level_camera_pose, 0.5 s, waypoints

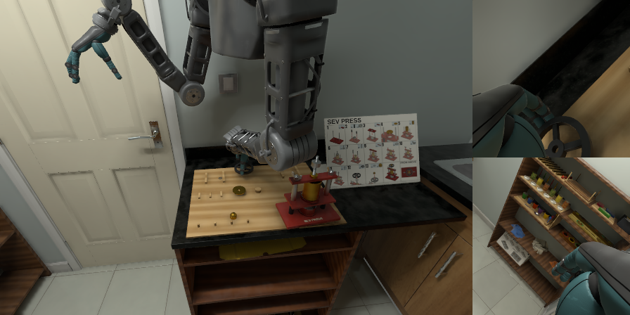R -426 124 695, 0 100 0, -94 0 -34, 96, tips 15 -12 123, 21 106 124, 4 106 125, -13 107 122. L 23 554 840, 0 100 0, -16 0 -99, 83, tips 15 1 125, 24 -96 126, 6 -96 125, -10 -42 57. Base. Camera 1465, -1 51 86, 100 2 0
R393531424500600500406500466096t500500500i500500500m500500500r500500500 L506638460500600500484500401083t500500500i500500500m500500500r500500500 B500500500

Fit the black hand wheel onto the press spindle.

L518618445500600500499500400068t501482501i499510501m500509500r500500499
